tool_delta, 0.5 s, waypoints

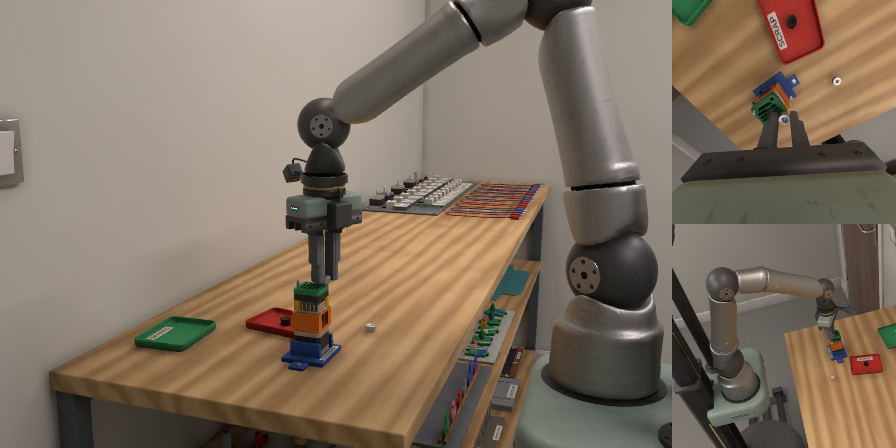R -18 285 1032, 0 100 0, 75 0 66, 17. Camera 414, 0 20 98, 100 0 0

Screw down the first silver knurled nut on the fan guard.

R500500500500500626483
